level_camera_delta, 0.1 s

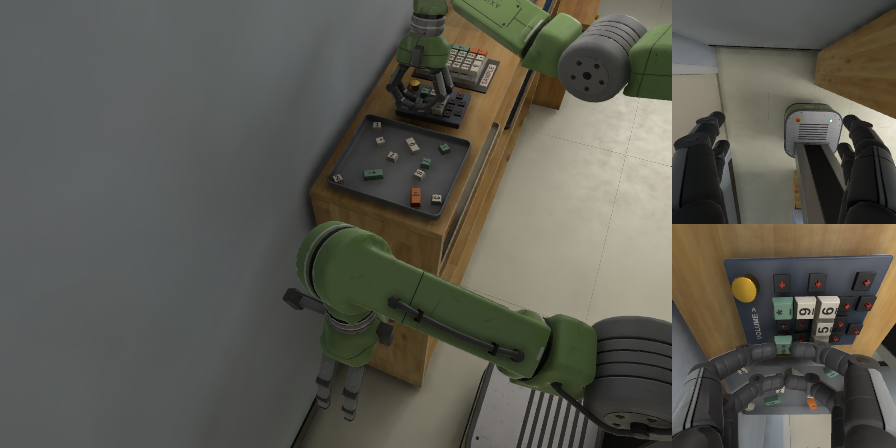R 90 713 755, -12 95 -29, 92 -1 -39, 12, tips 18 -14 131, 18 14 131, -18 7 130, -18 -7 130. L -32 686 248, 0 100 0, 43 0 90, 126, tips 18 74 147, 18 -74 147, -18 -74 147, -18 74 147. Base. Camera 749, -8 82 56, 100 9 0

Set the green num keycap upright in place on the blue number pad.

R500502499500500500488t500504498i500495498m500498499r500501499 L500500500500500500500 B500500500
